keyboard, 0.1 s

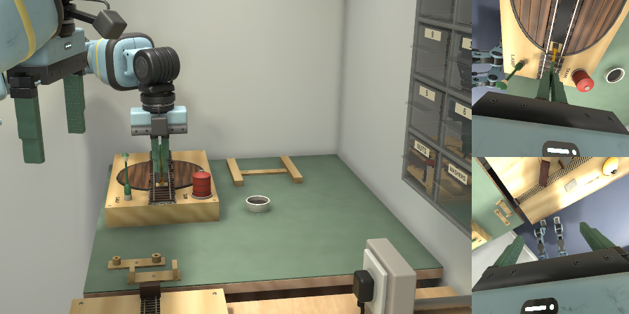R -212 197 682, 0 100 0, -13 0 -99, 110. L -157 405 1180, 0 100 0, 99 0 14, 6. Base. Camera 1316, 0 31 95, 100 0 0

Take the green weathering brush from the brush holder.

L> s2 x6
